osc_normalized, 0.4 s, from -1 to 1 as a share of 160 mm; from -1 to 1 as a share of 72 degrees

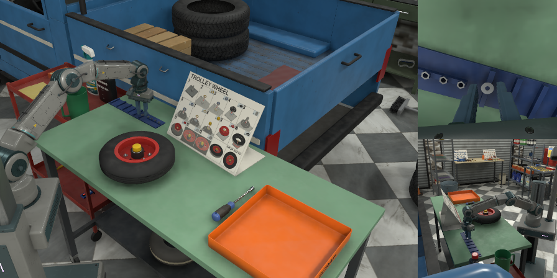R 567 -453 910, 0 0 -100, 42 91 0, 25. Base. Camera -1163 -579 1939, 82 -9 -57, -10 -99 1

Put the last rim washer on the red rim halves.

[-0.003, -0.001, -0.023, -0.003, 0.000, 0.000, 0.54, 0.000, 0.000, 0.000]
